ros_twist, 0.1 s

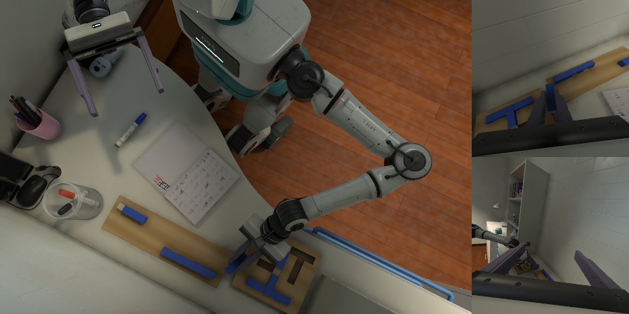R 396 22 433, 39 92 -9, 92 -39 7, 128. L 496 435 78, 70 -2 -71, -2 -100 0, 21. Base. Camera 429 350 1104, -14 -12 -98, -69 72 1

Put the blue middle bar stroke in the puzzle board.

right_twist: {linear: {x: 0.000, y: 0.000, z: 0.000}, angular: {x: 0.00, y: 0.00, z: 0.00}}
right_gripper: {position: 0.128}
left_twist: {linear: {x: -0.020, y: 0.034, z: 0.003}, angular: {x: -0.01, y: 0.00, z: 0.73}}
left_gripper: {position: 0.000}
cmd_vel: {linear: {x: 0.000, y: 0.000}, angular: {z: 0.00}}
